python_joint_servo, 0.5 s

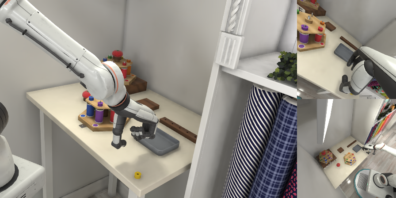R joints 62 -13 138 38 36 -83, 341 -320 59, 2 -1 -100, 91 -42 2, 23, tips 23 35 155, 24 97 157, 9 61 105, -14 57 94, -30 56 84. Torso joints 422. Camera -412 -619 587, 86 30 -41, 37 -92 12
arm.servo_j([1.090, -0.220, 2.417, 0.662, 0.625, -1.450])
arm.gripper.move(0.023)
arm.move_thumb(0.023, 0.035, 0.155)
arm.move_index(0.024, 0.097, 0.157)
arm.move_middle(0.009, 0.061, 0.105)
arm.move_ring(-0.014, 0.057, 0.094)
arm.move_little(-0.030, 0.056, 0.084)
torso.move(0.422)

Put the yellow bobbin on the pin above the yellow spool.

arm.servo_j([1.312, -0.092, 2.357, 0.710, 0.726, -1.749])
arm.move_index(0.023, 0.098, 0.157)
arm.move_ring(-0.014, 0.057, 0.093)
